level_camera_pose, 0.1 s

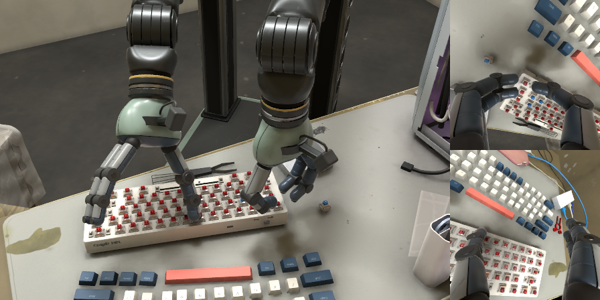R -114 495 438, -4 71 -71, -78 -46 -42, 126, tips 0 -74 146, 12 74 147, -12 74 147. L 68 534 489, 1 100 -7, -78 -3 -62, 19, tips 0 19 130, 12 -17 131, -12 -17 130. Camera 576, -2 66 75, 100 2 0
R472624360496571429422454458126t500500500i500500500m500500500 L517634372501600493422497438019t500500500i500500500m500500500

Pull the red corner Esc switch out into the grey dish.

R471624359497570429420455459126t500499500 L517636372501600493422497438018
